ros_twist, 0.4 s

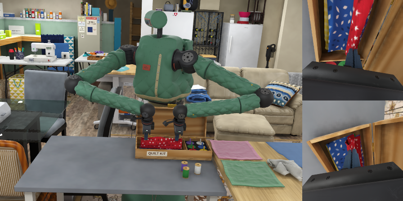R 492 139 97, -30 -16 -94, -84 -43 33, 2. L 406 308 97, -30 -15 -94, -84 -42 34, 2. Base. Camera 2055 880 836, -87 -40 -28, -43 90 5

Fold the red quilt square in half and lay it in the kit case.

right_twist: {linear: {x: 0.038, y: 0.019, z: -0.040}, angular: {x: 0.06, y: -0.11, z: 0.00}}
right_gripper: {position: 0.001}
left_twist: {linear: {x: 0.038, y: 0.020, z: -0.040}, angular: {x: 0.05, y: -0.09, z: 0.00}}
left_gripper: {position: 0.001}
cmd_vel: {linear: {x: 0.000, y: 0.000}, angular: {z: 0.000}}
